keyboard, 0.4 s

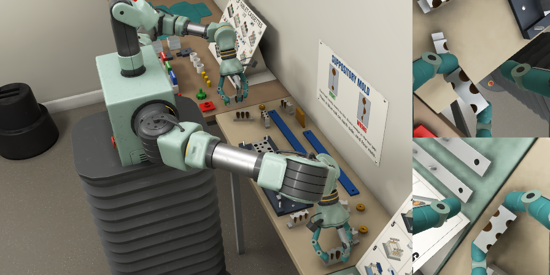R 255 1111 878, 15 87 -47, -26 49 83, 55, tips 0 -32 145, 33 15 146, -34 16 146. L 15 1040 1583, 12 91 -41, 26 -42 -87, 53, tips 0 31 145, 34 -15 146, -33 -15 146. Base. Camera 1164, -6 61 79, 100 10 0

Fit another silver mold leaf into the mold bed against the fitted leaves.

R> a6 r44 w27 q11 x15 L> x15
